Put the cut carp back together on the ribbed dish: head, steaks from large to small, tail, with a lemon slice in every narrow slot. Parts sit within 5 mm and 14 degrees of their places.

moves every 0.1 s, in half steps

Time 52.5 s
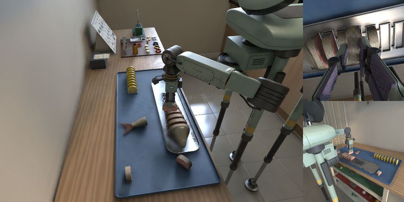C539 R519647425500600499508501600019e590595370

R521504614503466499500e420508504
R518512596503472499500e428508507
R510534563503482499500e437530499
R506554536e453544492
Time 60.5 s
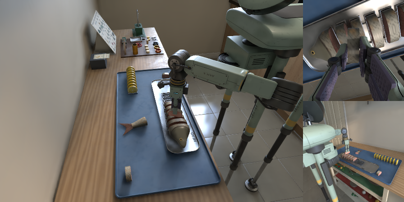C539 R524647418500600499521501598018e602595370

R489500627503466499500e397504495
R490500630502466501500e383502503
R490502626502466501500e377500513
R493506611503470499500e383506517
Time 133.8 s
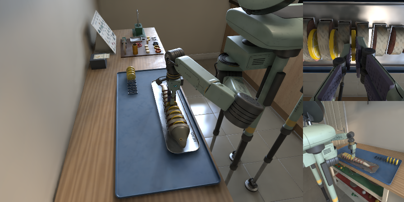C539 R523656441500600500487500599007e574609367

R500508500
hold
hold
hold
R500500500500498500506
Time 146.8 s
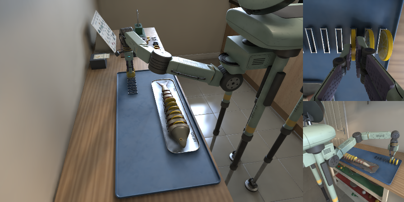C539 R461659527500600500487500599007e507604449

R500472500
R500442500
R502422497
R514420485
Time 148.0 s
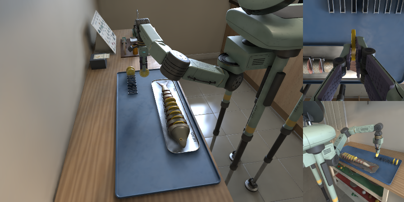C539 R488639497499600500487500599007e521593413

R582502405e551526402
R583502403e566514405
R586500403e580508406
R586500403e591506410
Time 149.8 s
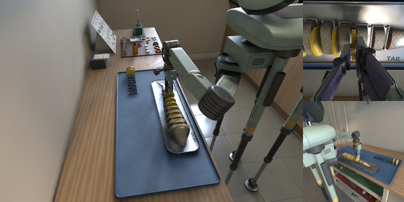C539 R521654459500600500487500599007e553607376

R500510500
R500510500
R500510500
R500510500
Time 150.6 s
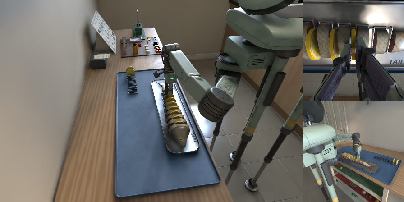C539 R521657459500600500487500599007e553609375

R500500500
hold
R500500500500500500506
hold
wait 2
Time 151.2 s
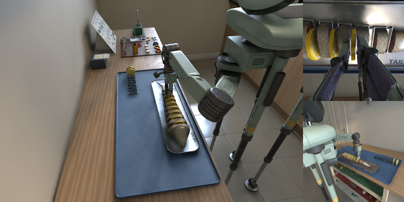C539 R521657459500600500487500599013e553609375

hold
hold
R500486500500500500505
R499472502
R490460513
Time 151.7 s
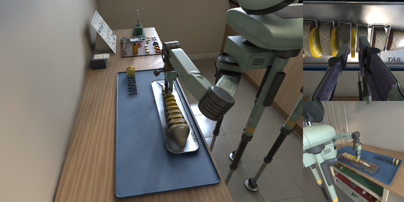C539 R521654459500600500487500599018e553607376

R478460528
R456472553e438474546
R438490574e418478564
R422500593e406478583
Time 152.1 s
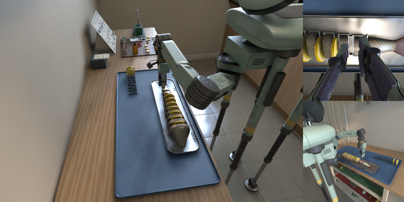C539 R511649471501600500487500599018e542602384

R415502600e408482591
R415500600
R416502601
R415502600
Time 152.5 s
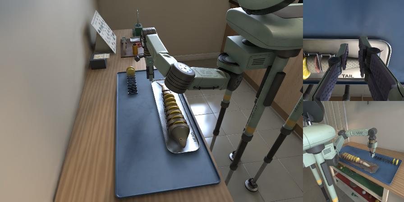C539 R494649491501600500487501599018e524598404

R412502603
R411502602
R412502603
R412502603
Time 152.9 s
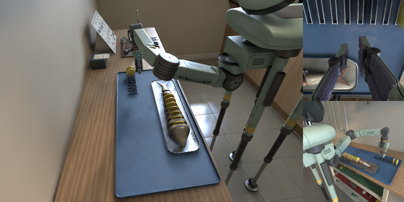C539 R478649510501600499487501599018e513599428

R415502600
R419502593
R429502581
R450502558
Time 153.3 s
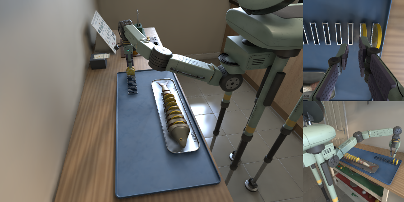C539 R461649530501600500487501599018e508602453

R467502538
R483502516
hold
hold
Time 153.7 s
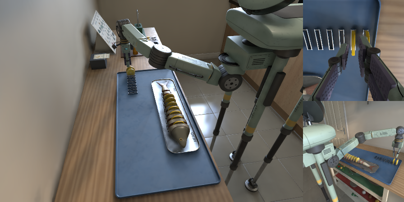C539 R458649534501600500487500599018e508603460

hold
R504508500
R509516501
R513530501
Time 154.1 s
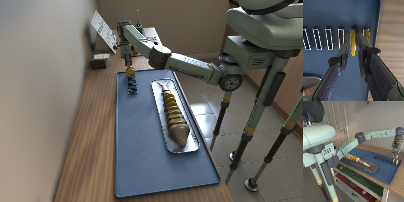C539 R459651534500600500487500599018e507603459

R513540501
R509538501
R503526502500500500490
R502514501
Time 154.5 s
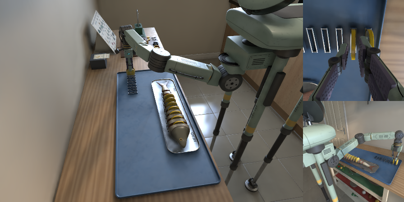C539 R460658534500600500487500599018e506606457

R502508501
hold
hold
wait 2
R500488500
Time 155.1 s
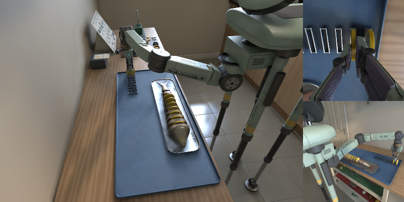C539 R461659534500600500487500599007e506606457

R500472500
R500444500
R502424497
R513422487
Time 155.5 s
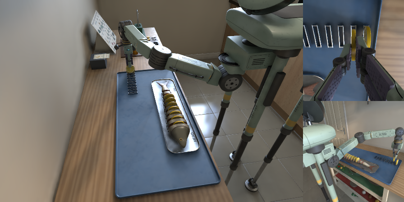C539 R461649534500600500487500599007e508602458

R528436470
R548460445e509478425
R565484425
R578498412
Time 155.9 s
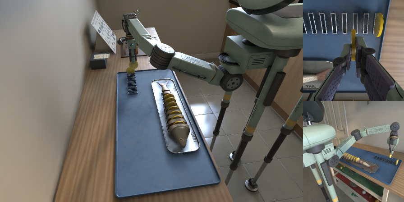C539 R470640524499600500487500599007e510596445

R583500408
R585500404
R586500403
R586502403
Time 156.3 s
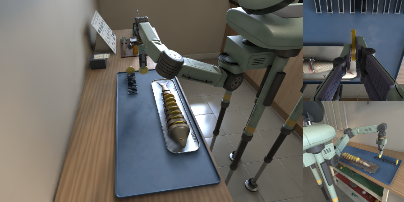C539 R487640505499600500487499599007e517594421

R584502406
R586502403e559508400
R585500404e564514403
R585500404e570520407
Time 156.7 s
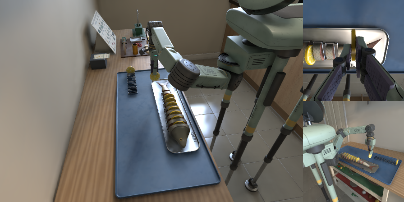C539 R504640486499600500487499599007e529595400

R582502410
R569512423
R553524441
R531546465
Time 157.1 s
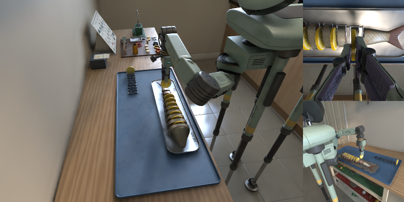C539 R518642470499600500487500599007e543599385

R514562485
R503560495
R501540498
R500520500
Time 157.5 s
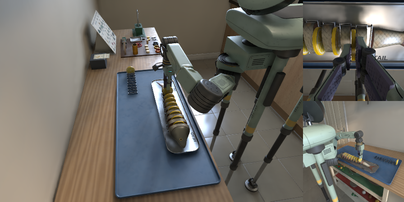C539 R520653468500600500487500599007e544604382

hold
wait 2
R500500500
R500504500
R500506500
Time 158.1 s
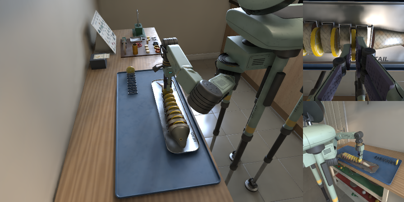C539 R520654468500600500487500599007e544605382

R500508500
R500510500
R500512500
R500512500
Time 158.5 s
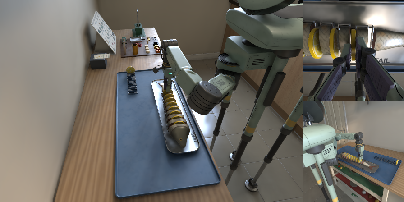C539 R520656468500600500487500599007e544606382

R500510500
R500508500
hold
hold
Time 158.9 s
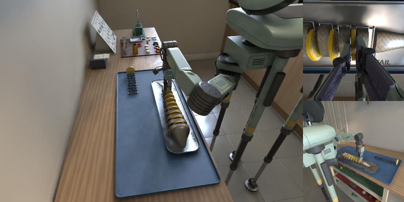C539 R520658468500600500487500599007e544606381

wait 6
R500500500500500500506
hold
hold
hold
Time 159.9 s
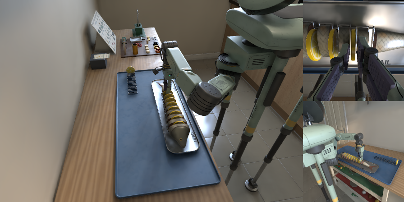C539 R520658468500600500487500599013e544606381

hold
hold
R500486500502500501505
R497472501
R489458510
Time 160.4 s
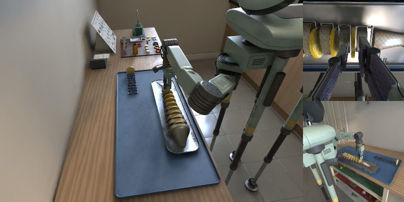C539 R519654468500600501487499599018e545605381

R479458527
R457470551
R438490574
R421500590
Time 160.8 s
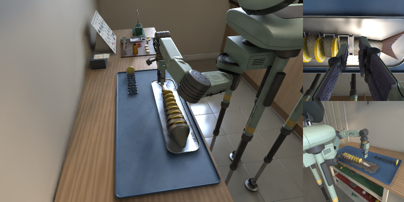C539 R510649480500600500487500599018e536600391

R417500597e419490596
R416500598
R413502602
R412502601
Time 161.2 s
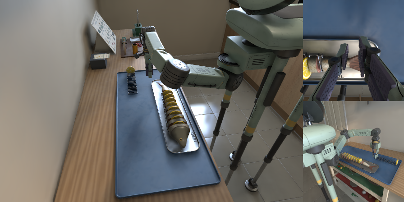C539 R492649500501600500487500599018e520598411

R415500600
R413500602
R415502600
R413502599
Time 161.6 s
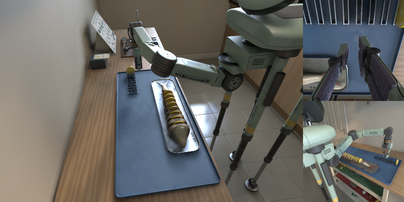C539 R475649520501600500487500599018e511599435

R414502597
R419502593
R431504582
R450502558
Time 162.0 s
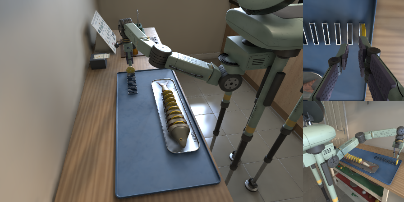C539 R460649538501600500487500599018e508602461

R469502535
R484502514
R492502505
hold
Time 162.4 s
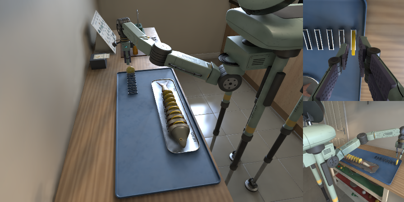C539 R457649541500600501487499599018e509603468

hold
R504508500
R509516501
R515530502
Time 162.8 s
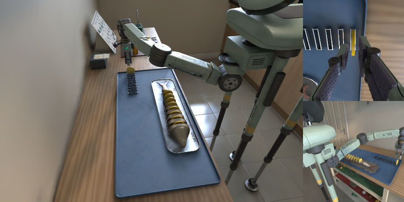C539 R458651541499600501487499599018e508604467

R515540502
R511538502498502499500
R504528500498502499490
R500514500500500500500
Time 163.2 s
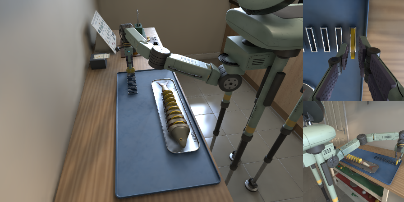C539 R460658542500600500488500599015e507607465

R500508500
hold
hold
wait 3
R500488500
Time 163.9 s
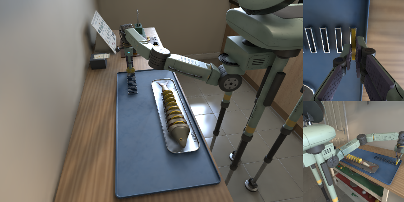C539 R460658542499600500487500599007e507607465

R500472500
R500444500
R502424497
R513420487
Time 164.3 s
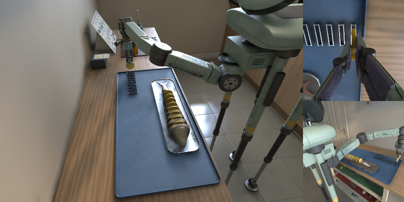C539 R460646541499600500487499599007e509603466

R527436472
R547460447
R564482427
R578496412e508488378
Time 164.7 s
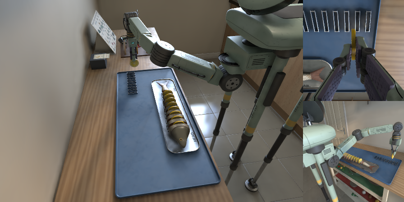C539 R470639530499600500487499599007e510596453

R583500408
R585500404
R584500406
R586500407
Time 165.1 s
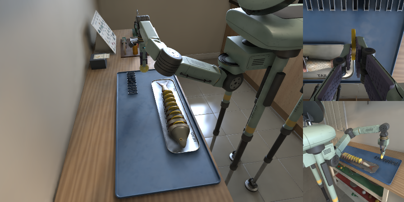C539 R488639511498600501487499599007e515594428

R586500407
R584500406
R585502404e552510401
R583502408
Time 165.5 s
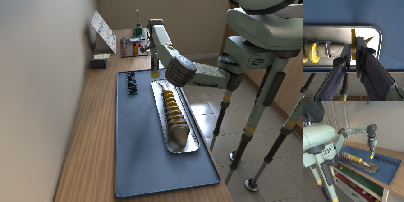C539 R505639492498600501487499599007e525593407

R581502411
R568510424
R552524443
R530548467
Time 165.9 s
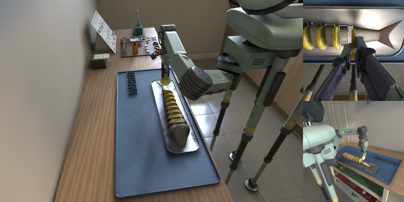C539 R518643478499600501487499599007e537597391

R513562487
R503558495
R501540498e493524496
R500520500
